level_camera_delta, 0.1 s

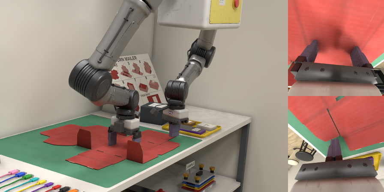R 152 510 1822, 1 100 2, -67 -1 74, 0. L -40 531 1693, 0 100 0, 83 0 -55, 94. Camera 546, 1 20 98, 100 -7 0

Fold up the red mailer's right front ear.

R508508508501500499501 L502500501500500500500
